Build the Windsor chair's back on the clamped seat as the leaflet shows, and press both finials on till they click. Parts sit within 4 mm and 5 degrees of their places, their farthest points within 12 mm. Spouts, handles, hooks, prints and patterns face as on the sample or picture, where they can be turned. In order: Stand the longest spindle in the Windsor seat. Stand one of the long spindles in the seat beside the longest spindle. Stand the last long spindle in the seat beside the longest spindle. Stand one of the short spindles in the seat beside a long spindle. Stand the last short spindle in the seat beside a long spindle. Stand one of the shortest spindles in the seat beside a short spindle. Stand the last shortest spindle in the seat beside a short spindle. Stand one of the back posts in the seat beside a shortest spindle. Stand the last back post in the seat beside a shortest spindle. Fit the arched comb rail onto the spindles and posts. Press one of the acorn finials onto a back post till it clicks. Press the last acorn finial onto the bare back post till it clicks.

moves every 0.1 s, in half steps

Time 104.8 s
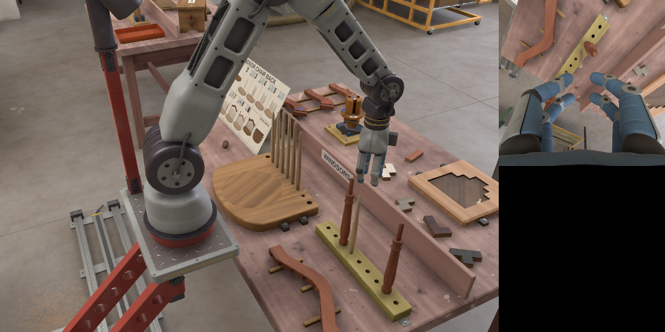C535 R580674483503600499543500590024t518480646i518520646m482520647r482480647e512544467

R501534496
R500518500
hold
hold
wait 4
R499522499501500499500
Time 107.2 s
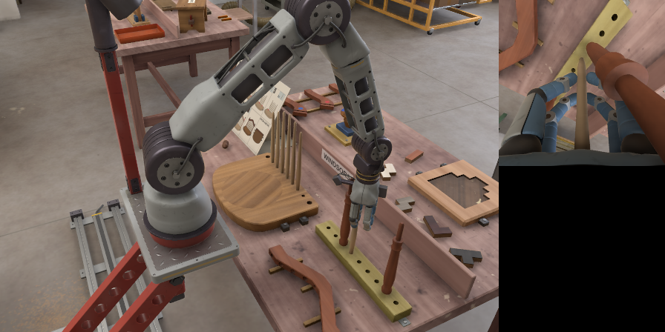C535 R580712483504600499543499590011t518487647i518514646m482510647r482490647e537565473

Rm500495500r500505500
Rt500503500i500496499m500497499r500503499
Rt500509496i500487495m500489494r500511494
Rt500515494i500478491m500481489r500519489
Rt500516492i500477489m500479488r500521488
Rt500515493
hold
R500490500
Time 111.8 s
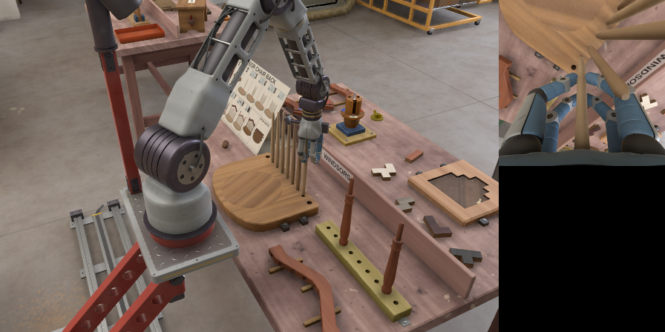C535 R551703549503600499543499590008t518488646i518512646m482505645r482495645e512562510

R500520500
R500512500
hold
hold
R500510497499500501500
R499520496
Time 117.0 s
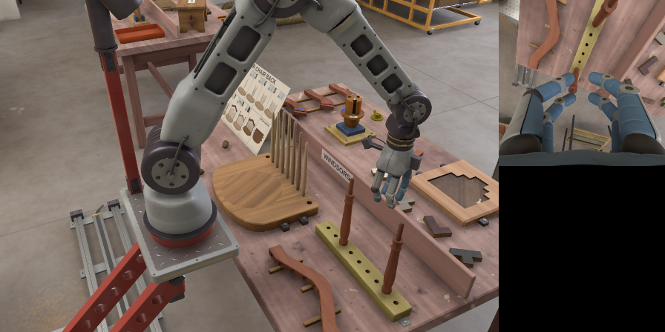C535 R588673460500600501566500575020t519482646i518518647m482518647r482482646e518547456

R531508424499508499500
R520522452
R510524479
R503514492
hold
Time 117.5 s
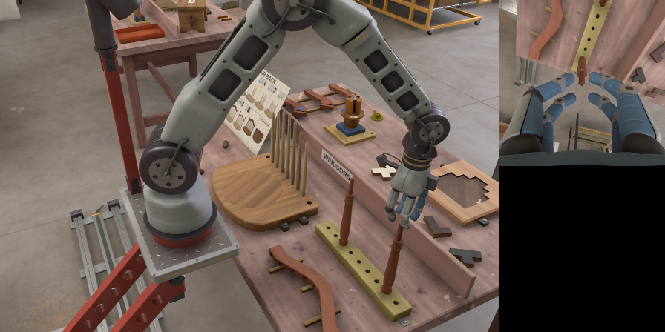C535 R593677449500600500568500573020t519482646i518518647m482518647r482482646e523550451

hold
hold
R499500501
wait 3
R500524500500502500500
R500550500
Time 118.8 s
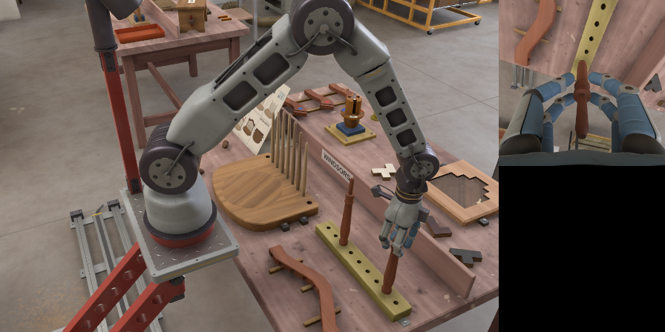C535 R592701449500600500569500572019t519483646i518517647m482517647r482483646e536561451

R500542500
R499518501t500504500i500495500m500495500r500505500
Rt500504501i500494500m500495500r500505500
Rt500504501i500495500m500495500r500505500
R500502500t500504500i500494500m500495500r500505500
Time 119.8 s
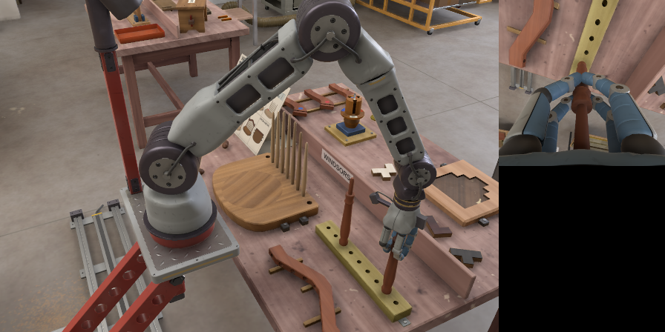C535 R593705449501600500569500572000t519494646i518506647m482507646r482493646e539564451

Rt500525483i500462472m500462473r500538474
Rt499522487i500466477m500467478r500533479
Rr500532479
hold
R500490500
R500468500
R501438499
R501408499
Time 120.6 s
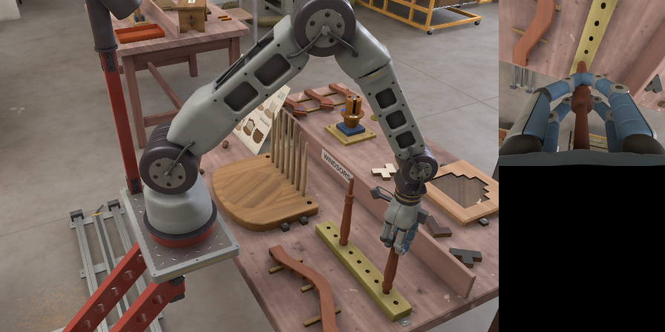C535 R592701449501600500569500572000t519495645i518505646m482505646r482495645e535561451

R500390500501500501500t500524484i500463473m500464473r500535474
R500380500t500527482i500460469m500461469r500539470
R492388514t500530479i500457464m500458465r500542466
R475406537
R452436562
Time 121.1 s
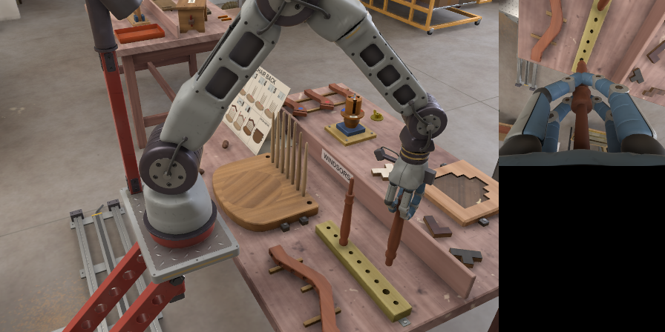C535 R590672452500600500569499572000t519496645i518505646m482505645r482496645e519547453

R438470582
R429494593
R427502596
R427502596
R429502599
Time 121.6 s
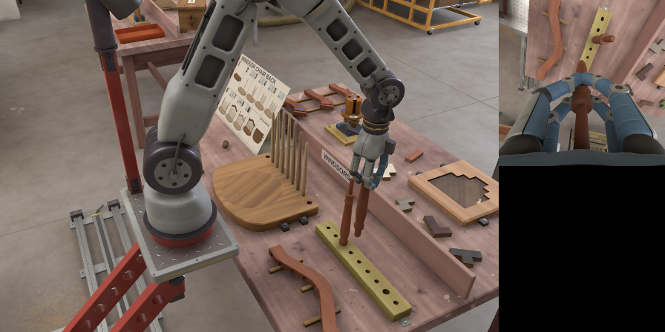C535 R573668474500600500569500572000t519496645i518505646m482505645r482496645e505540462

R434502601
R437500603
R441502605
R446502608
R451502609
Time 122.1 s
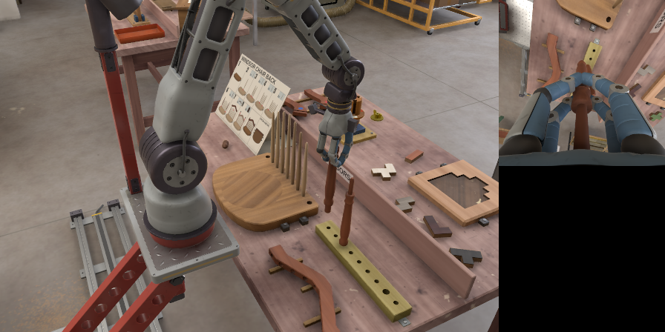C535 R558669498500600500569500572000t519496645i518505646m482505645r482496645e498538472

R452502610
R452502610
R451500612
R451500612
R452502610
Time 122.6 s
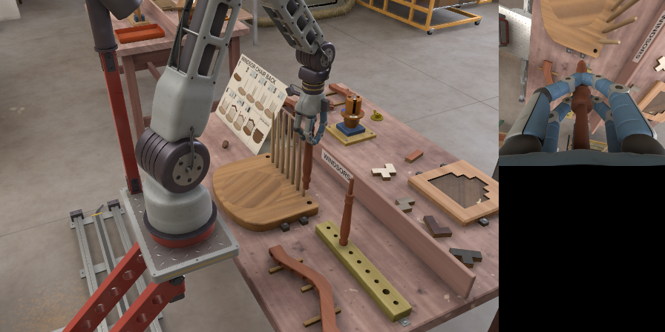C535 R544669528500600500569500572000t519496645i518505646m482505645r482496645e494540484

R452502610
R452502610
R451502609
R451502609
R451500612
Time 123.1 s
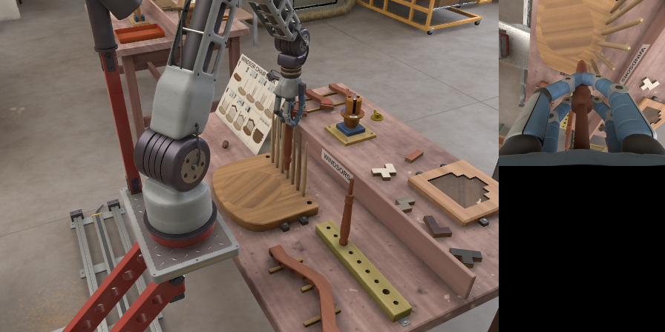C535 R533670553500600500569500572000t519496645i518505646m482505645r482496645e491545498

R451500612
R452502610
R451502609500498500500
R452502610
R452502610
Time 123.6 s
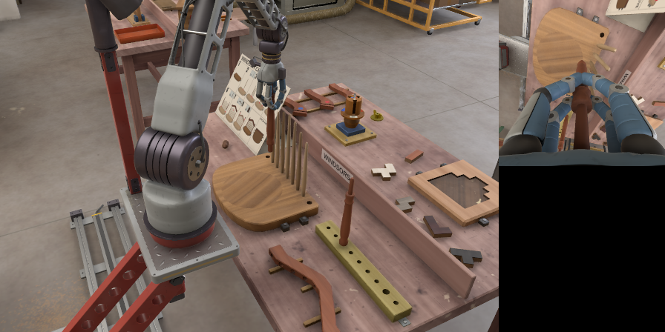C535 R520670582500600500569500573000t519496645i518505646m482505645r482496645e487553514

R469502610
R495502613
R516512600
R526532573
R521552541
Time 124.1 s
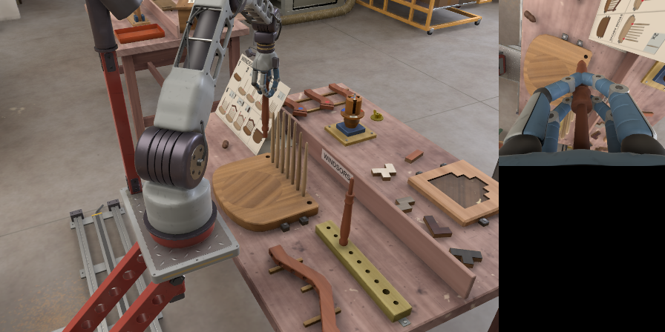C535 R517673610500600500568500573000t519496645i518505646m482505645r482496645e489568530

R513568516
R503568503
R500560500
R500542500
hold
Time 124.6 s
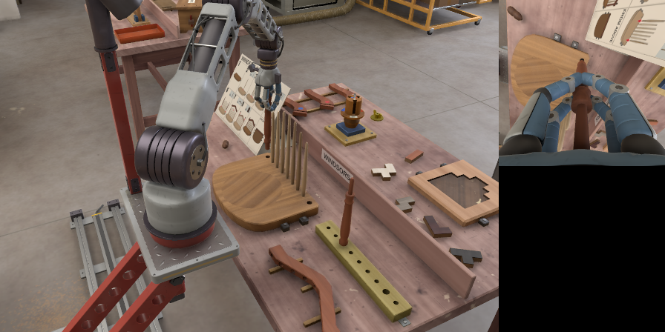C535 R518688612500600500568500573000t519496645i518505646m482505645r482496645e491576536

R500504500
hold
hold
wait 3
R501516499
R501532499
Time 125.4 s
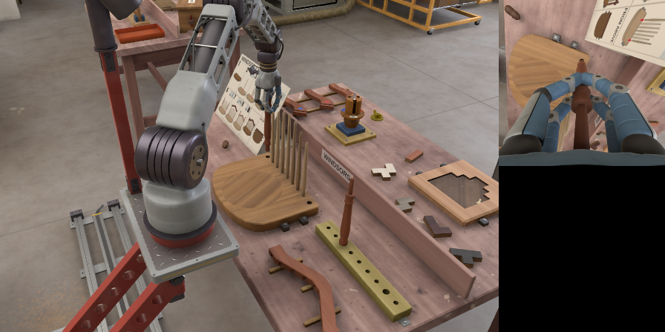C535 R519691612500600500568500573000t519496645i518505646m482505645r482496645e491577536

R501536499
R500526500
R500522500
R500520500
R500512500
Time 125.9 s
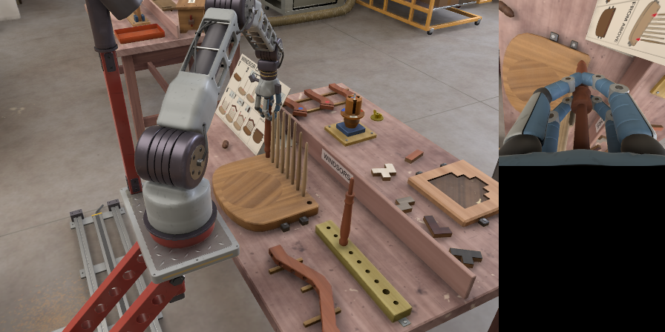C535 R519697612500600500568500573000t519496645i518505646m482505645r482496645e492580539

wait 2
R497512497
R494520497499500499500
R494530497
R497538497497500500500
R500544497
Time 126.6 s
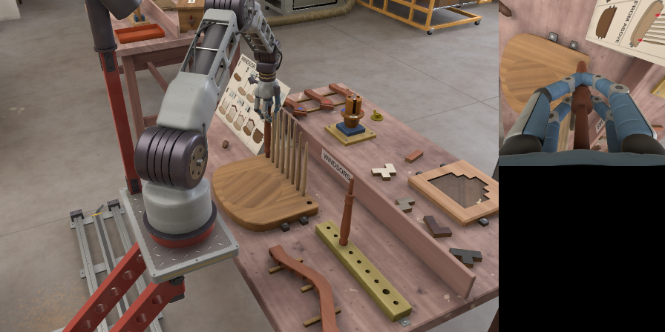C535 R518699612501600500569499573000t519496645i518505646m482505645r482496645e492582539

R499550496
R499554493
R497550492496500501500
R499542493
hold
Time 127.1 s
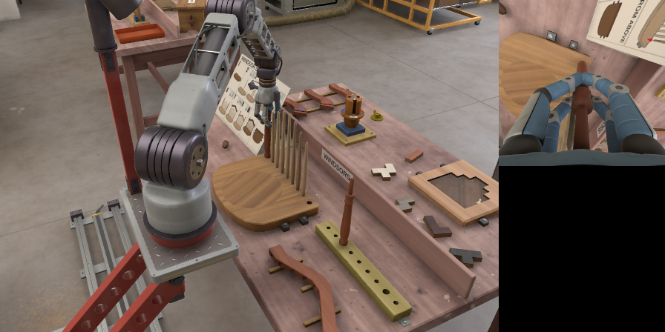C535 R518704612500600499569500573000t519496645i518505646m482505645r482496645e493585541

hold
R499520496499500501500t499529480i500457465r500541467
R500512497500500500500t499520487i500467477m500468477r500531478
R500506497t499502497i500492494m500492494r500507495
R500498500500500500500t500488501i500511500m500511500r500489501
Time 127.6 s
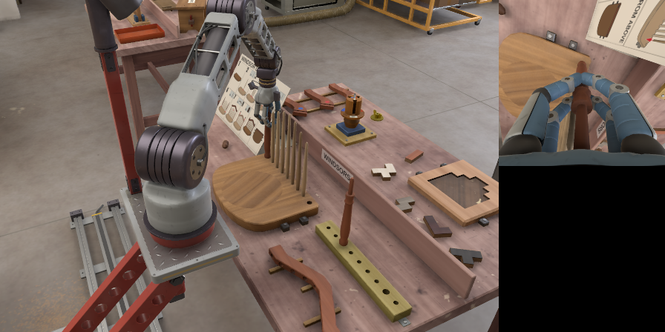C535 R518704612501600500569500573000t519494645i518505645m482506645r482495645e492584541

R500496500t500487502i500513501m500513501r500487502
R500496500i500513502r500488502
Rr500491501
Rr500497500
Ri500501500
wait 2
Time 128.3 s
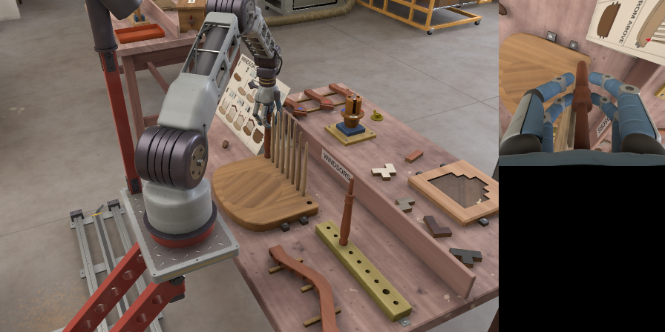C535 R518703612501600500569500573020t519482647i518518647m482518646r482482646e492584541

R500482500
R500460500
R500430500
R501412499
R501396499
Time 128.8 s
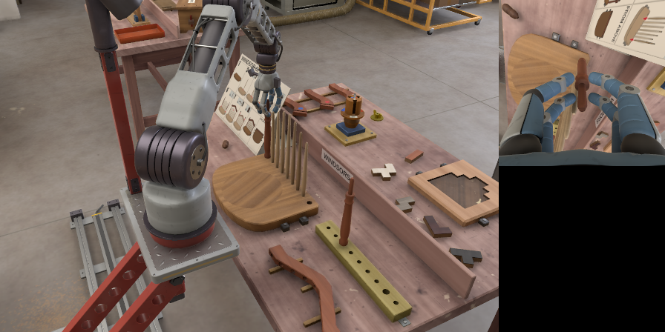C535 R518691612501600500569499573020t519482647i518518646m482518646r482482646e491577537

R504392496
R511398475
R523416449500500500500
R535450422
R544480405
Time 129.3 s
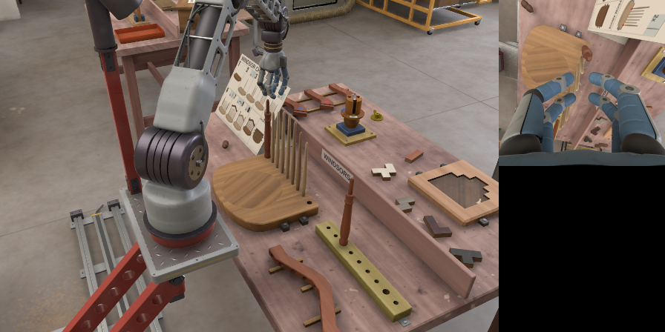C535 R522669603501600501569499573020t519482647i518518646m482518646r482482646e490563525

R548498395
R546500394
R546500394
R546500394
R546500394
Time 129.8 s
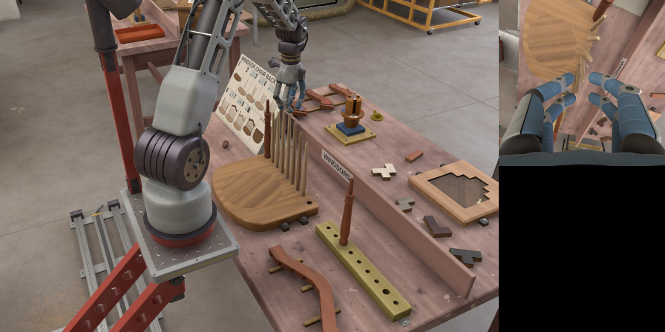C535 R536669573501600501569499573020t519482647i518518646m482518646r482482646e494552509

R546500394
R546500394499500501500
R548500395
R548500395
R546500394500500500500
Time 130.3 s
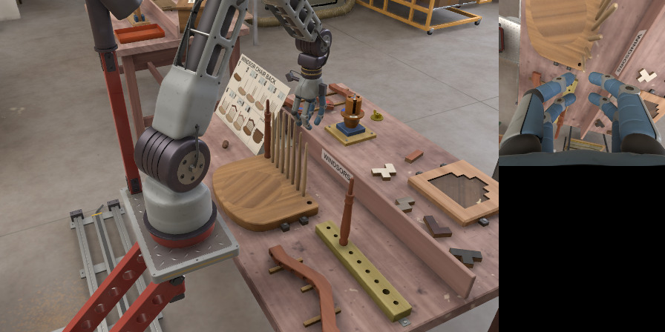C535 R547669549500600501569500573020t519482647i518518646m482518646r482482646e498546495

R546500394
R548500395
R546500394
R546500394
R548500395
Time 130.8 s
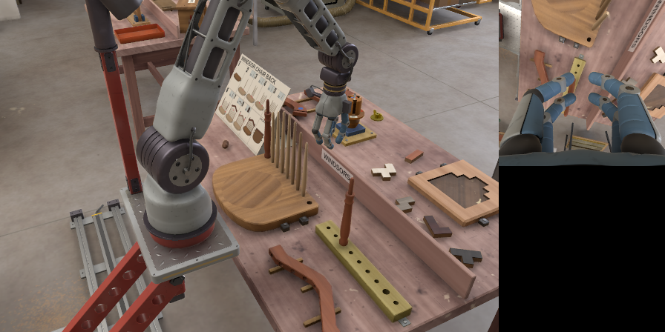C535 R560668520500600501569499573020t519482647i518518646m482518646r482482646e502542482

R548500395
R546500397
R542502401
R534516421
R524530445
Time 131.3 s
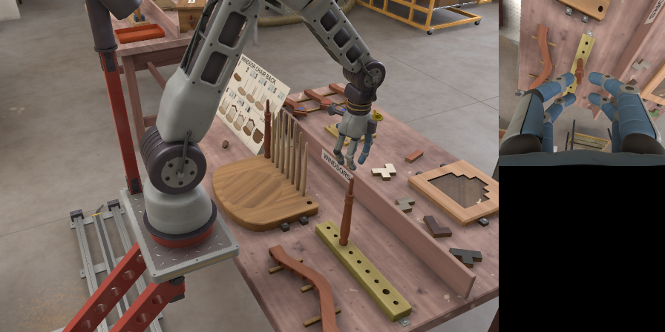C535 R570670498500600501569499573020t519482647i518518646m482518646r482482646e506542472

R513538473
R504538490
R500526500
hold
R500500500500500500500
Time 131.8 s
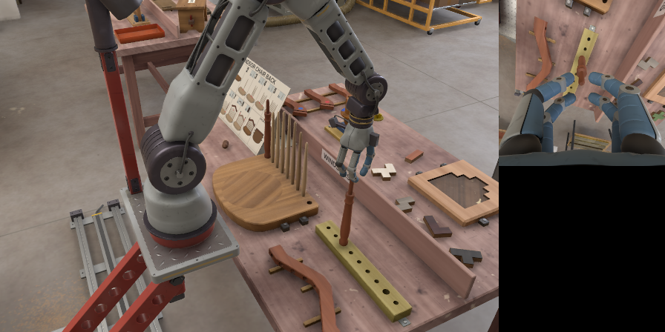C535 R572677494500600500569500573020t519482647i518518646m482518646r482482646e512545472

R500498500
hold
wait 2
R500518500
R499536501
R499560501
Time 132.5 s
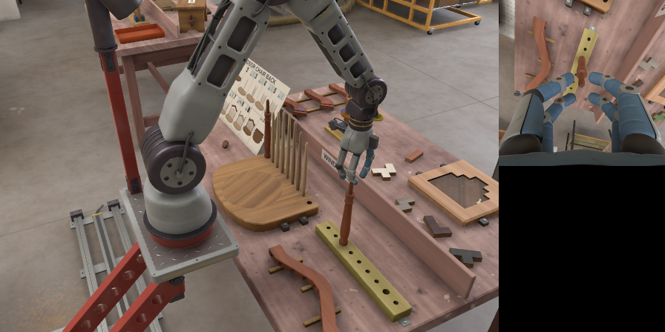C535 R572679494500600500569500573020t519482647i518518646m482518646r482482646e514546473

R500570500
R500580500
R499578499
R497570500
R500558500t500502500i500499500m500499500r500501500
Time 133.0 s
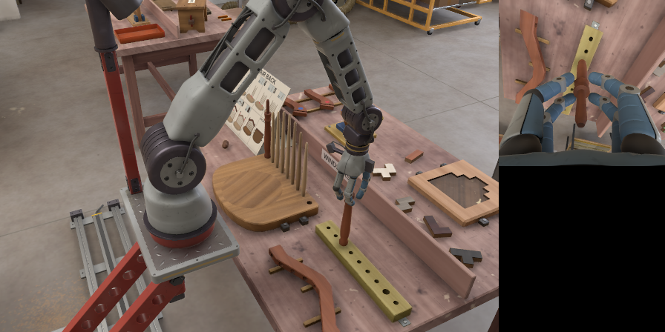C535 R572699494500600500569500573020t519482647i518518646m482518646r482482646e525555477

R500542500t500505500i500495500m500495500r500505500
R500528500t500505500
Rt500505500i500495500r500505500
R500504500t500505500i500495500m500495500r500505500
Rt500505500i500495500m500495500r500505500
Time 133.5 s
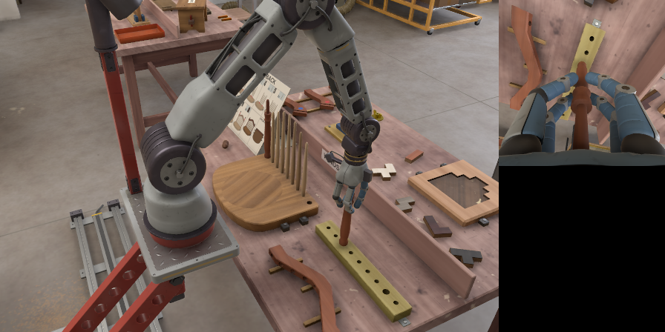C535 R572705494500600500569500573009t519488647i518513647m482513646r482487646e529559478

Rt500505500i500495500r500505500
Rt500505500i500495500m500495500r500505500
Rt500505500i500495500m500495500r500505500
Rm500498500r500500499
Rt500514493i500481490m500481490r500519490
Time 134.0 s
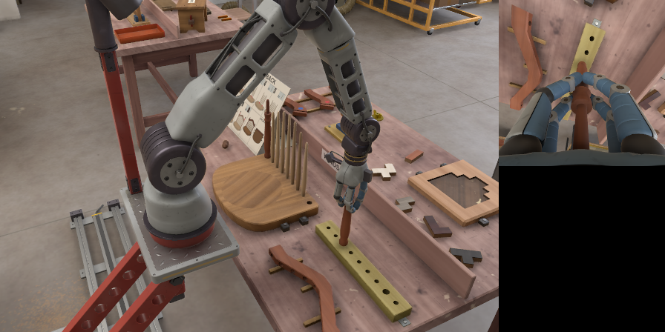C535 R572705494500600500569500573000t519494648i518508647m482508647r482492647e529559478

Rt500526483i500464475m500465476r500536476
Rt500534474i500454461m500456463r500545463
Rt499533476i500455463m500457465r500543465
hold
Rt499531477m500458465
R500490500
R500468500
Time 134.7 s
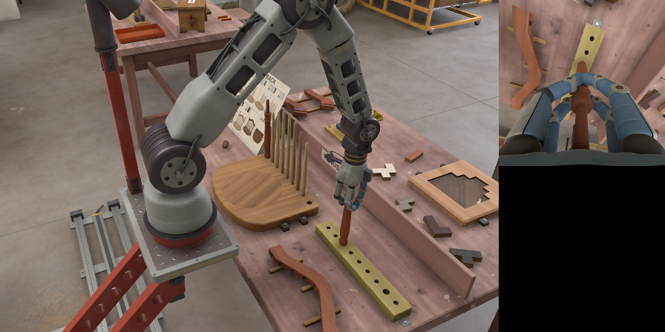C535 R572704494500600500569500573000t519497646i518506646m482505645r482496645e529559478

R501438501
R501410501
R494402517
R482410544
R469438574
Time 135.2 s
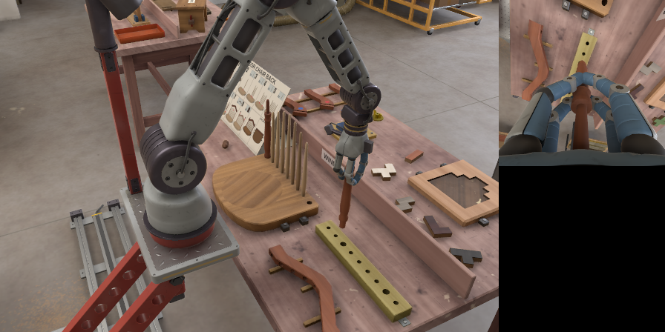C535 R569683500500600500569499573000t519497646i518506646m482505645r482496645e516548476

R459466595
R455488608
R454494612
R454496609
R454496609
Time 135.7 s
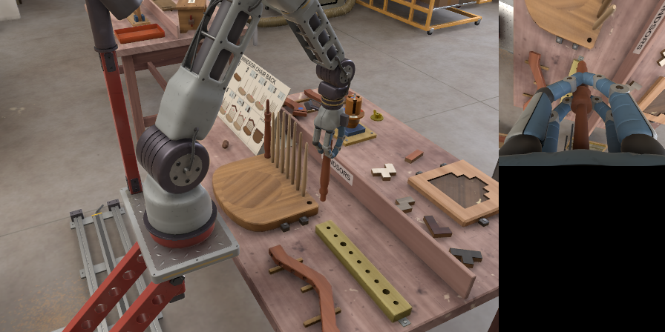C535 R559680524500600500569500573000t519497646i518506646m482505645r482496645e507547487

R458506599
R468526581
R479542552
R489548525
R496536507
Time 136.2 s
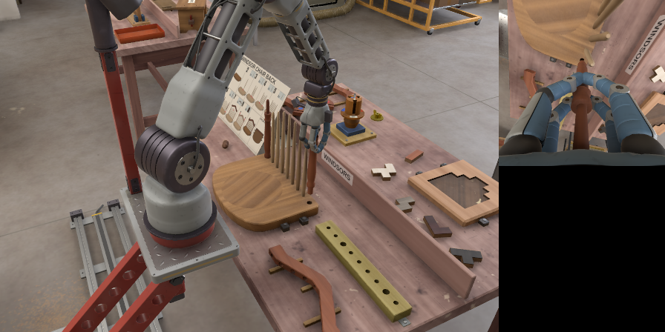C535 R551687541500600500569500573000t519497646i518506646m482505645r482496645e507552499

R500520500
hold
hold
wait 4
R501516499
R501532499
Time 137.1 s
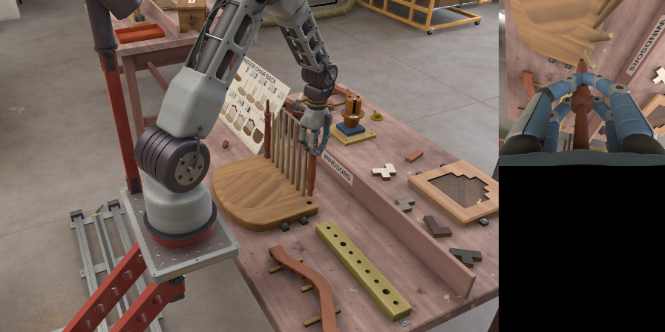C535 R551690541500600501569500573000t519497646i518506646m482505645r482496645e509554500

R501536499
R499526499
R500522500
R500520500
hold
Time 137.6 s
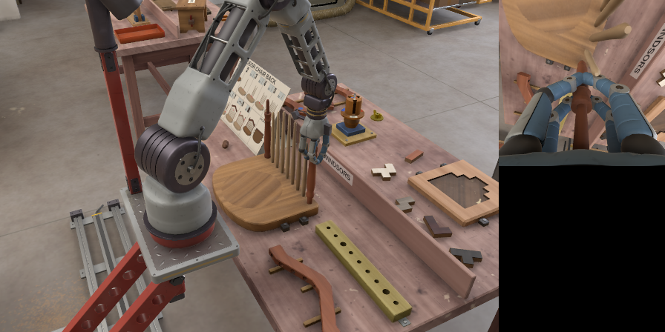C535 R551697541500600500569500573000t519497646i518506646m482505645r482496645e512557503

hold
R497512500
R496520499497500500500
R496528499
R496534499
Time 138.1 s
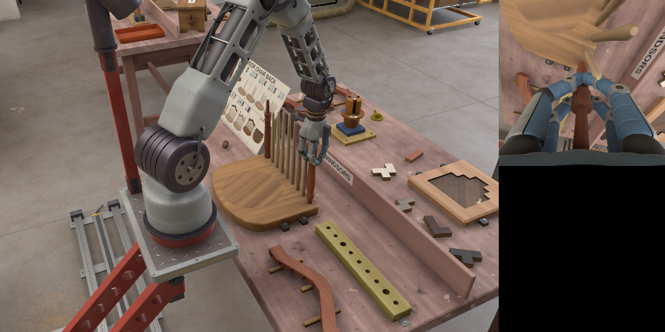C535 R551698541500600500569500573000t519497645i518506646m482505645r482496645e513558504

R497542497
R497550497
R496550496497500503500
R496546496
R496536496
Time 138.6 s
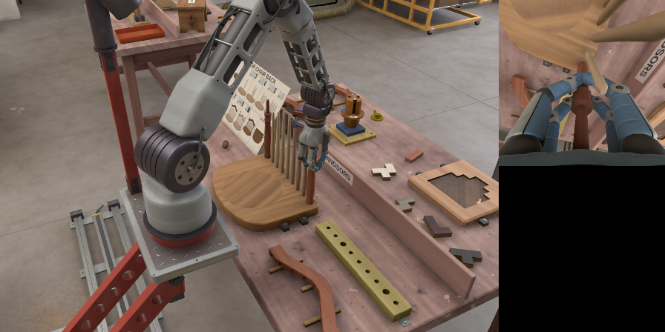C535 R551704541500600499569501573000t519497645i518506646m482505645r482496645e515562507

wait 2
R496520496499500501500t499528481i500459468m500461470r500538471
R497512497500500500500t499512491i500477485m500479486r500520487
R499506499t499492500i500502498m500503499r500496500
R500500500501500499500t500485501i500512500m500513501r500486502
R500496500i500512501r500487502
